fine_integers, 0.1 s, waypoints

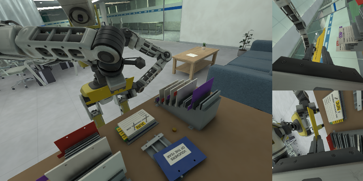R 416 -77 325, -58 14 -80, 79 -12 -60, 1. L 317 -19 237, 35 -83 44, 64 -13 -75, 29. Base. Camera 795 -216 544, -71 45 -54, 59 80 -11
41640,-7718,32463,-19717,-16611,5098,120,31682,-1936,23740,1176,13311,-19052,2885,0,0,0

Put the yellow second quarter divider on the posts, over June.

39320,-4145,31849,-19020,-15290,6003,37,32267,-3056,25064,1523,13048,-19019,2296,-2,0,-1
